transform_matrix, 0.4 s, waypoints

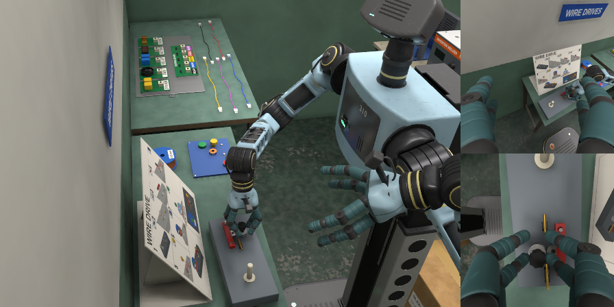R 393 -5 89, 0 24 -97, 100 2 0, 18, tips 19 -17 131, 19 17 131, -19 19 131, -19 -18 131. L 328 332 511, 74 -44 -51, -45 -89 10, 112, tips 19 66 131, 19 -66 131, -19 -66 131, -19 66 131. Base. Camera 596 837 1056, -15 -77 -62, -98 18 1
right matrix: -0.018 1.000 -0.002 0.393 0.970 0.018 0.243 -0.005 0.243 0.002 -0.970 0.089; gripper: 0.018; thumb: 0.019 -0.017 0.131; index: 0.019 0.017 0.131; middle: -0.019 0.019 0.131; ring: -0.019 -0.018 0.131
left matrix: 0.496 -0.454 0.740 0.328 -0.159 -0.885 -0.437 0.332 0.854 0.099 -0.511 0.511; gripper: 0.112; thumb: 0.019 0.066 0.131; index: 0.019 -0.066 0.131; middle: -0.019 -0.066 0.131; ring: -0.019 0.066 0.131
base: 0.000 0.000 0.000

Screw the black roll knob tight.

right matrix: 0.857 0.464 0.223 0.408 0.450 -0.886 0.113 -0.013 0.250 0.004 -0.968 0.089; index: 0.019 0.018 0.131; middle: -0.019 0.010 0.129; ring: -0.019 -0.010 0.128
left matrix: 0.495 -0.454 0.741 0.328 -0.160 -0.886 -0.436 0.332 0.854 0.097 -0.511 0.510
